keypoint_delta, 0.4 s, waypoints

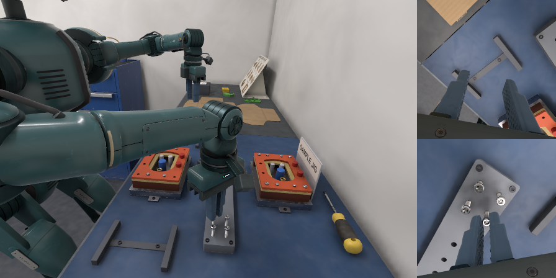R 27 342 354, 0 100 0, -76 0 -65, 9. L -53 225 841, 0 100 0, 54 0 -84, 42. Base. Camera 1202, 2 43 90, 100 -4 0

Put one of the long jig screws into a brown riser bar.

R483445528490500496505500505 L500500500 B500500500
